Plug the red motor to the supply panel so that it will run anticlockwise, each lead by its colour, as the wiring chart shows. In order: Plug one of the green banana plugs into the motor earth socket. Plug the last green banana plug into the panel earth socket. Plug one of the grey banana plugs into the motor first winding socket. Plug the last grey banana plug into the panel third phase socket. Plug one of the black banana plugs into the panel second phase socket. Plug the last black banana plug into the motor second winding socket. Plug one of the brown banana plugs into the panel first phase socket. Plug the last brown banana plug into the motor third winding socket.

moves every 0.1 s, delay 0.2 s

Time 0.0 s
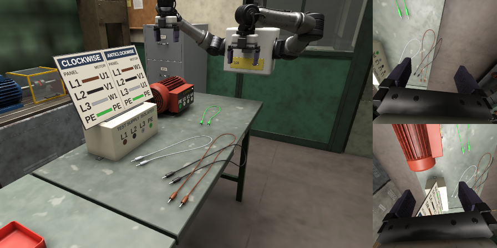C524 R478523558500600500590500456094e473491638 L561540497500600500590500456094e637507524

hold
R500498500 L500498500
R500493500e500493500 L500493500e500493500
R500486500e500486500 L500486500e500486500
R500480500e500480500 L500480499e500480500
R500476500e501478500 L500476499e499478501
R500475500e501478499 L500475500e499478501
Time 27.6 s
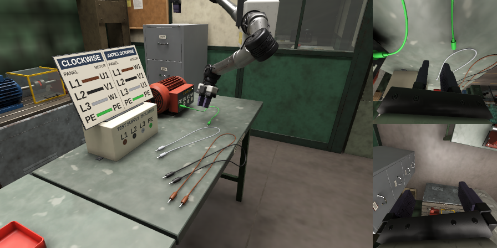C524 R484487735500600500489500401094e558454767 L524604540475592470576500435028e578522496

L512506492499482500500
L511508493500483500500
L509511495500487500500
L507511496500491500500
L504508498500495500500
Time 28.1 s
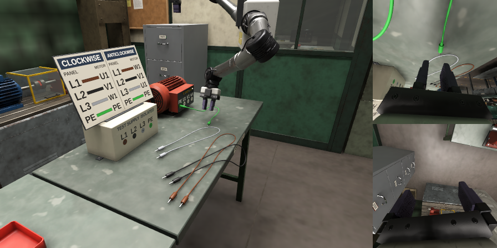C524 R484487735500600500489500401094e558454767 L531607536485592464593500462028e579523496

hold
hold
hold
L500508499500499499500
L500518498
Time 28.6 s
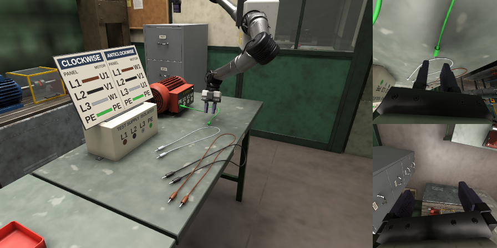C524 R484487735500600500489500401094e558454767 L532610535487592463595500468028e579525496

L500526498500499500500
L500528498500499500500
L500523499500499500500
L500515500
L500507500
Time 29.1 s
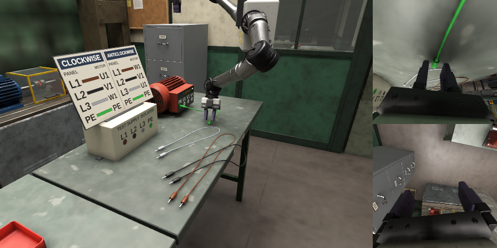C524 R484487735500600500489500401094e558454767 L532622534489592462595499470028e581535499

hold
hold
L500501500500500500472
hold
hold
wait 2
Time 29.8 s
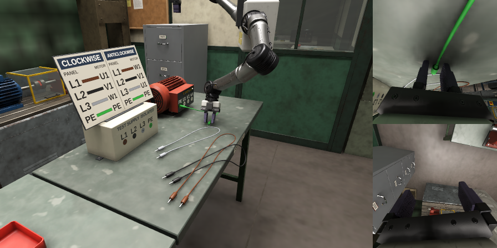C524 R484487735500600500489500401094e558454767 L532624534489592463595500470024e581536499

hold
hold
hold
L498491498500501500500
L495480495500502500500
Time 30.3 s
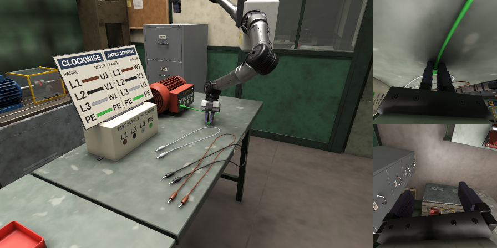C524 R484487735500600500489500401094e558454767 L532624534489592463595500470013e581536499

L484472486500507500500
L474471478500512500500
L465476471500516500500
L461483467500518500500
L460489465500519500500
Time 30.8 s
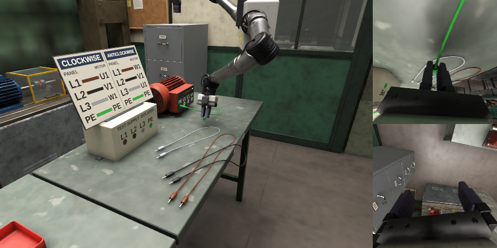C524 R484487735500600500489500401094e558454767 L522611525483592465589499455013e578522496

L460492466500519500500
L460494467500519500500
L462496468500520501500
L465497470500520501500
L468497472500519500500
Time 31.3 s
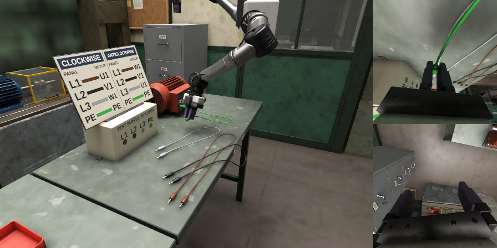C524 R484487735500600500489500401094e558454767 L501607508472592473568500427013e576518495

L471497476500519500500
L474498479500520500500
L478498481500520500500
L481497483500519500500
L485497486500519500500
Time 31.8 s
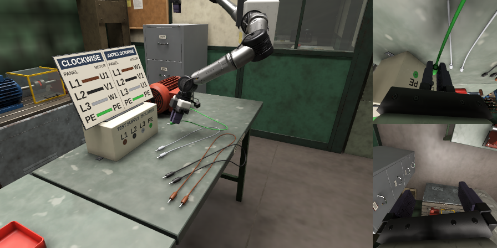C524 R484487735500600500489500401094e558454767 L486606495464592485538500408013e573523497

L488497489500520500500
L491497492499520501500
L494497494499520501500
L497498496500519500500
L498498498500519500500
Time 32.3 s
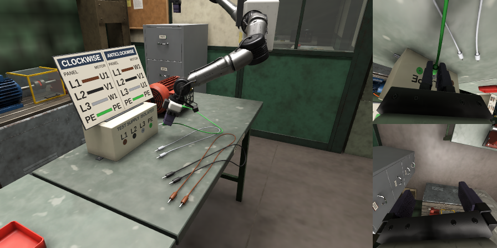C524 R484487735500600500489500401094e558454767 L480604489461592498503500400013e571526498

L498499499500520500500
L497501500500520500500
L495505501500519500500
L492508502500517500500
L489513505500513500500
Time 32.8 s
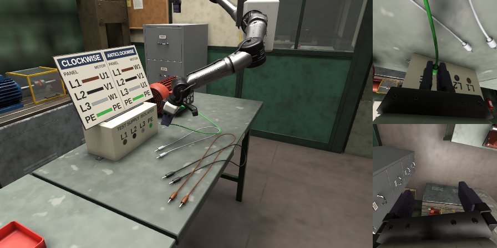C524 R484487735500600500489500401094e558454767 L478605489463592512468500405013e569531500

L488515506499508500500
L492511504499504500500
hold
hold
L501500500
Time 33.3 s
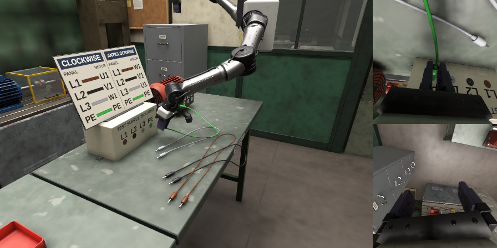C524 R484487735500600500489500401094e558454767 L474610490465592517455500411013e563538505

hold
L499500501
L497499502
L494500504501500499500
L492500505
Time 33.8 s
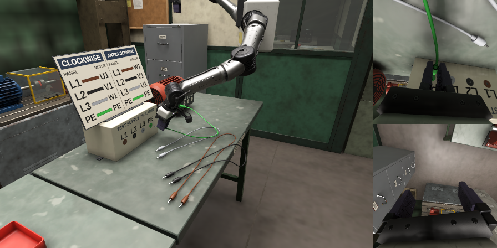C524 R484487735500600500489500401094e558454767 L474610491465592517456500410013e563538505

L490500505
L491499504
L491500505
L490500505500500501500
L490500505
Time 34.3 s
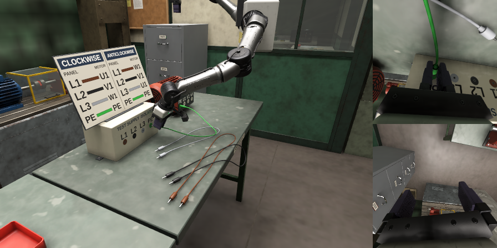C524 R484487735500600500489500401094e558454767 L469610493466592518455501410013e559541507

L489499506
L488498507501500502500e491500503
L488498508
L486498509
L487498509
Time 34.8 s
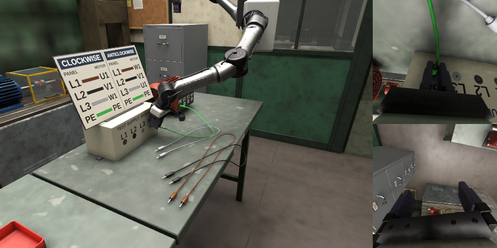C524 R485487734500600500489500401094e558454767 L466610494466592517456500410013e556541509

hold
hold
L495499504501501502500
L498500502501500501500
L501500500
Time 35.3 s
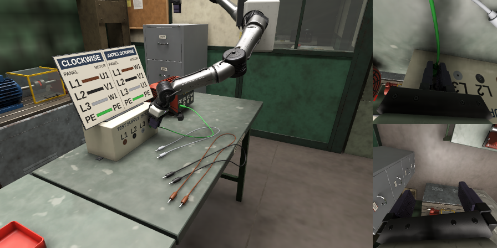C524 R485487734500600500489500401094e558454767 L465610495466592517456500410013e555541510

L502500500
L502500500
hold
L502500500
hold
L501500500500500500500
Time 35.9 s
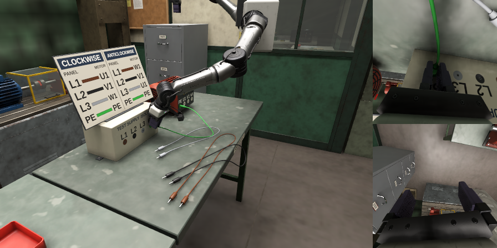C524 R484487735500600500489500401094e558454767 L465610495465592518456500410013e556541509

hold
hold
hold
L500500500
hold
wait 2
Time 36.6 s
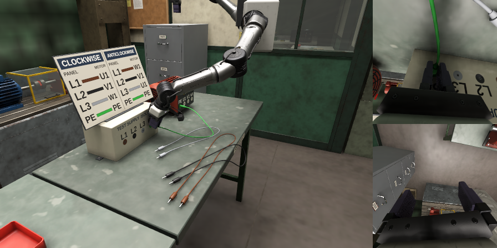C524 R484487735500600500489500401094e558454767 L465610495465592518456500410013e555541509

L501500500500500500515
hold
hold
hold
hold
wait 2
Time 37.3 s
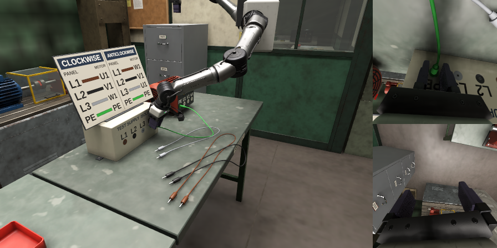C524 R484487735500600500489500401094e558454767 L465610495465592518456500410028e556541509

L502494499500501499500
L507484497499503498500
L511477495498506497500
L513477494496511494500
L512482495495515492500
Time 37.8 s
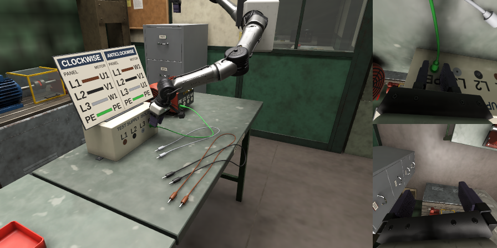C524 R484487735500600500489500401094e558454767 L468604494468593518452500412028e558537506

L511488496495516491500
L510494496494516492500
L510497496493516492500
L509499496492517492500
L508501496492517493500
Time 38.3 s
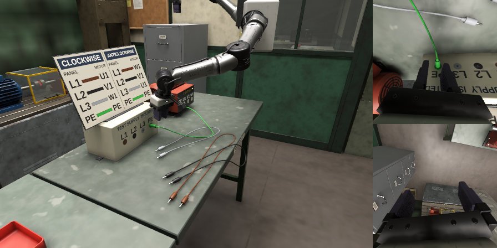C524 R484487735500600500489500401094e558454767 L474598492487598514429500429028e557533505

L507502496492516494500
L508503496491516494500
L507503496491516495500
L507503496490516495500
L507502495490516496500
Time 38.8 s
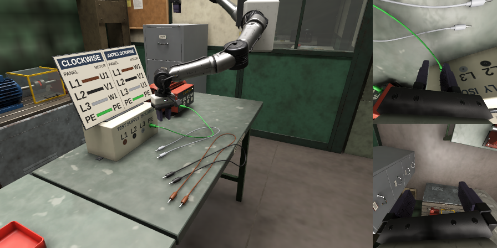C524 R484487735500600500489500401094e558454767 L478599489500600500411500454028e555532506

L506502495490517496500
L506503495490517497500
L506503496490516498500
L506502496489516498500
L506502495489516499500
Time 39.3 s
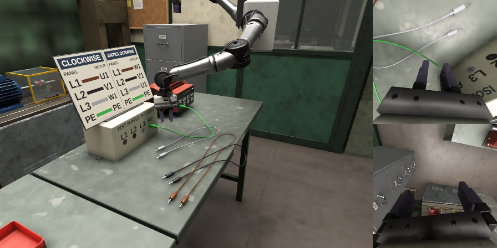C524 R484487735500600500489500401094e558454767 L481601487504598480401500483028e557531504

L505502496490517500500
L505502495490517500500
L505501495490516501500
L504502496490516502500
L505502496489516502500
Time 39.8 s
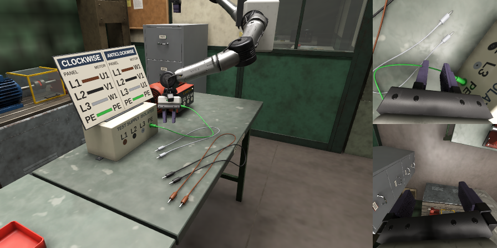C524 R484487735500600500489500401094e558454767 L484602484495592462401500514028e562528501

L504502496490516503500
L504502496490516504500
L503502496490517504500
L503502496491517505500
L502503496491516505500
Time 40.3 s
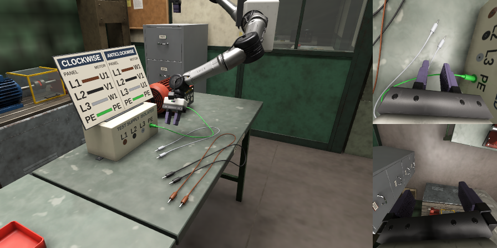C524 R484487735500600500489500401094e558454767 L486603482476583449410500543028e567524498

L501504495491516506500
L500506495492516507500
L499508493494513506500
L496510492496510504500
L496508494497506502500
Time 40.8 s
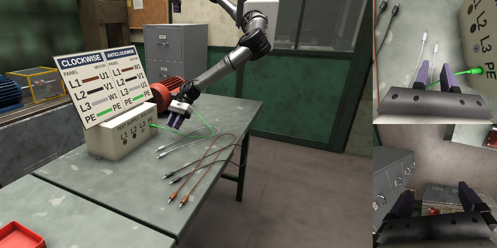C524 R484487735500600500489500401094e558454767 L487605480453571447425500566028e571521497

L498504498
hold
L500500500
hold
L497503497
L492507491
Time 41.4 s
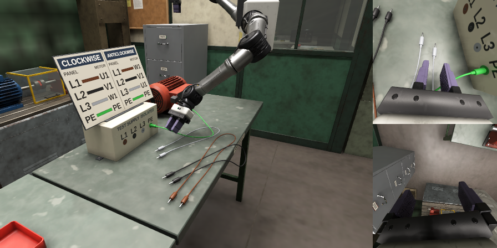C524 R484487735500600500489500401094e558454767 L485608478449569448429500570028e571523497

L485512486500499501500
L481516482
L481520482500499501500
L485523484
L490522490
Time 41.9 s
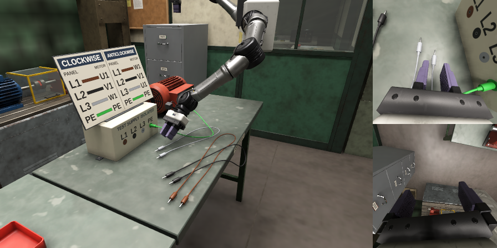C524 R484487735500600500489500401094e558454767 L478615470449568448428500569028e566533502

L495518495
L498510498
L499504499
hold
L500501500500500500472
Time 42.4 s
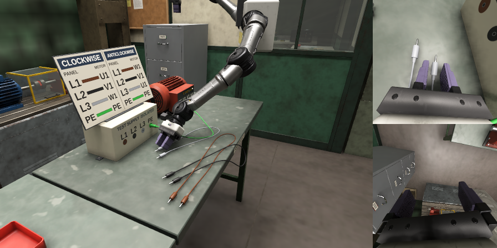C524 R484487735500600500489500401094e558454767 L475622468449568447428500569028e562540506

hold
hold
hold
hold
hold
L499501500
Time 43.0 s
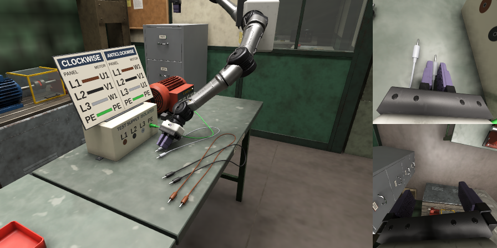C524 R484487735500600500489500401094e558454767 L475622467449568447428500569013e562540506

hold
hold
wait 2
L501491502500501500500
L503480506500502500500
L507471515500506500500
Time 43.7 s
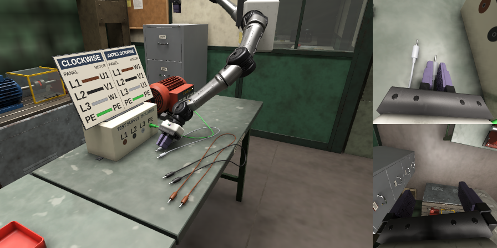C524 R484487735500600500489500401094e558454767 L475622468449568447428500569013e562539506

L511469528500511500500
L517474540500515500500
L520482548500518500500
L521490551500520500500
L520494551501520500500
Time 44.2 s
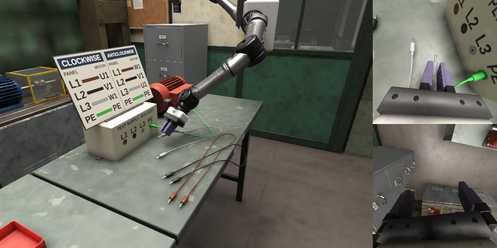C524 R484487735500600500489500401094e558454767 L481608481441568457441500581013e572523497

L521496551501520500500
L522496552501520500500
L522497552500520500500
L522497552500519500500
L522496552500520500500
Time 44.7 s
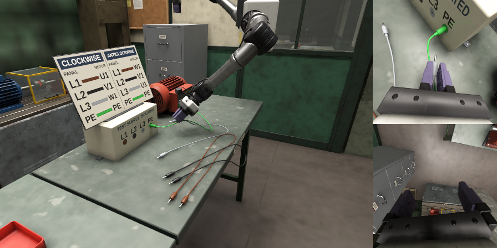C524 R484487735500600500489500401094e558454767 L492605509429568481474500596013e576513495

L522496552500520500500
L522497552501520500500
L522497552501519500500
L522497552500519500500
L520499552500520500500
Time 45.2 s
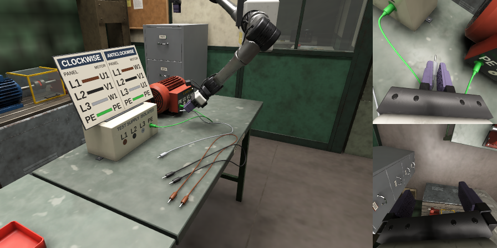C524 R484487735500600500489500401094e558454767 L504603536427568507509500600013e578512494

L516504552500519500500
L512509549500517500500
L503513538501512500500
L496515524501507500500e490523507
L494510511e493513504
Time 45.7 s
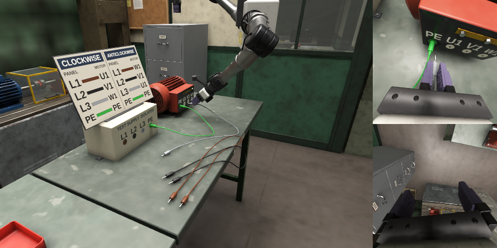C524 R484487735500600500489500401094e558454767 L513605563433568530541501591013e576523496

hold
hold
hold
hold
L497500502499500499500
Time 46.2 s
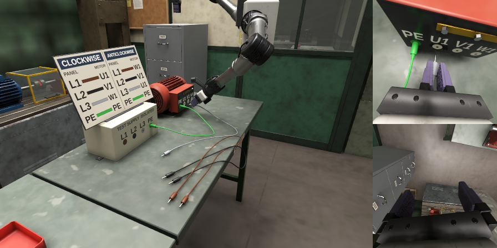C524 R484487735500600500489500401094e558454767 L511608567434568533544500590013e574526497

L494500504
L492500505
L491500504
L491500504
L490500505
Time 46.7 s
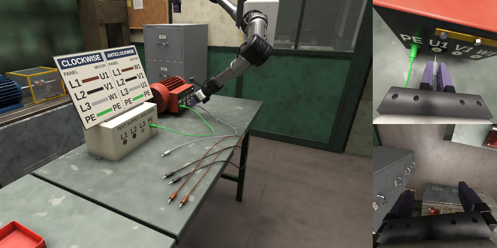C524 R484487735500600500489500401094e558454767 L508608569435569532544500590013e573528498

L491500505
L490499505
L490498505500500501500
L488498505501500502500
L488498505
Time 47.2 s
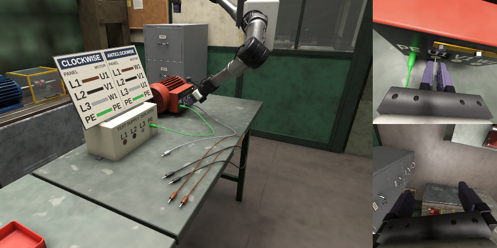C524 R485487734500600500489500401094e558454767 L504608571435569532544500590013e570531500

L487497506
L487497507
hold
L491498505501501503500
hold
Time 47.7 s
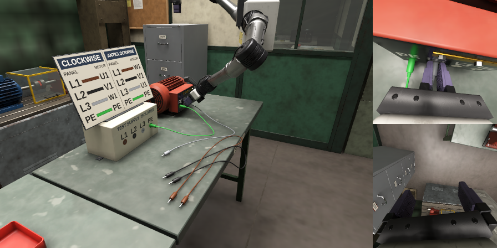C524 R485487734500600500489500401094e558454767 L502608572435569532544500590013e569532500

hold
L495499502501500501500
L498500500
L501500499500500500500
L502500498
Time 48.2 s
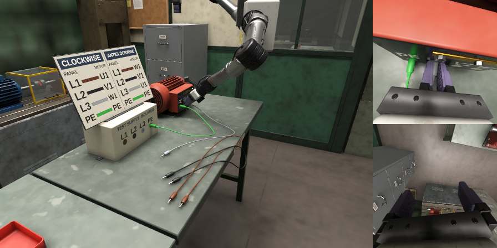C524 R485487735500600500489500401094e558454767 L502608572435569533545500589013e569531500

hold
hold
L501500499
hold
L501500499
hold
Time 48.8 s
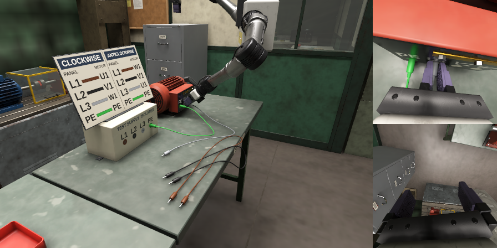C524 R484487735500600500489500401094e558454767 L502608572435569533545500589013e570531500

L500500500500500500500
hold
hold
hold
L500500499500500500515
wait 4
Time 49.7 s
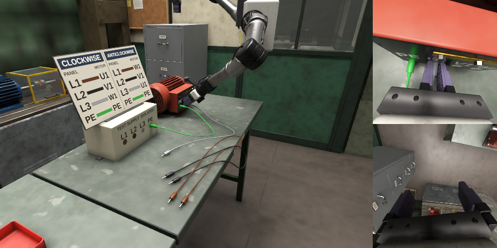C524 R484487735500600500489500401094e558454767 L502608571435568533545500589018e570531500

hold
hold
L503494498500499500500
L506484495500498500500
L506473485500495501500
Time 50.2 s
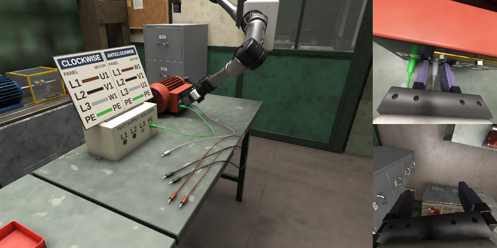C524 R484487735500600500489500401094e558454767 L503607571435568532545500589028e570530499

L503466473500491501500
L500465462501487502500
L496469454501483502500
L494475451501481502500
L493481450500481503500
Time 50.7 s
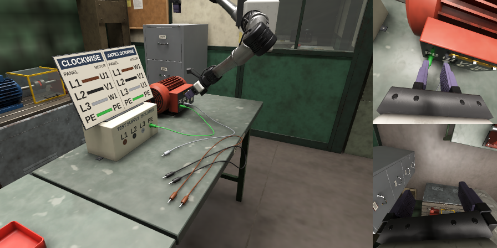C524 R484487735500600500489500401094e558454767 L504591556428567520527500596028e576511494

L492484450500481503500
L492484450500480503500
L493484450500480503500
L493485450499481503500
L493485450499481502500
